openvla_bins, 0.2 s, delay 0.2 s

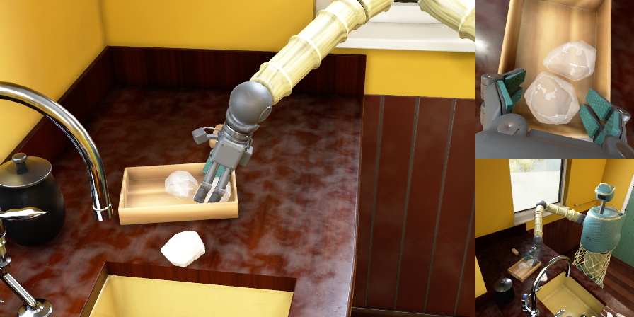R -62 64 1514, -38 77 52, 12 -51 85, 103. Camera 857, -3 -86 -51

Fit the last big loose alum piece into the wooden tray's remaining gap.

127 122 124 128 128 128 235
